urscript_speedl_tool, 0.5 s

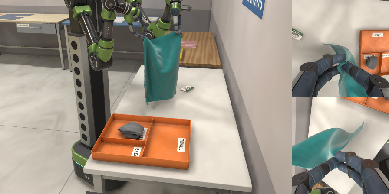R -20 320 1421, 39 91 13, -87 42 -27, 0, tips 0 -12 143, 12 -1 145, -12 1 145. L 172 320 1505, 11 97 -21, -26 -17 -95, 0, tips 0 9 144, 12 -3 146, -12 -3 146. Base. Camera 762, 0 43 90, 100 0 0

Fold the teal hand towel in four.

speedl(in_tool([0.003, 0.004, -0.002, 0.00, 0.01, 0.00]), a=5) # right
rq_move(255) # right
set_thumb([0.000, 0.000, 0.000]) # right
set_index([0.000, 0.000, 0.000]) # right
set_middle([0.000, 0.000, 0.000]) # right
speedl(in_tool([-0.002, 0.005, 0.000, 0.01, 0.00, 0.01]), a=5) # left
rq_move(255) # left
set_thumb([0.000, 0.000, 0.000]) # left
set_index([0.000, 0.000, 0.000]) # left
set_middle([0.000, 0.000, 0.000]) # left
set_base([0.000, 0.000, 0.000])
